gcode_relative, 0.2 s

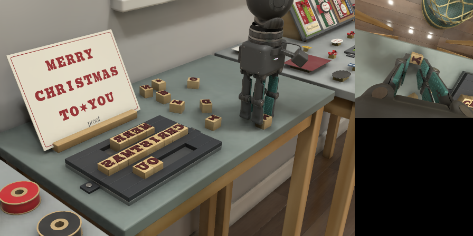R 594 -9 791, -1 0 -100, -37 93 0, 27. Camera -105 499 1195, 81 -38 -45, -41 -91 2

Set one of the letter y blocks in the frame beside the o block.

G91 G1 X-0.6 Y1.5 Z17.7 A0.1 B0.1 C-0.5 S0.0
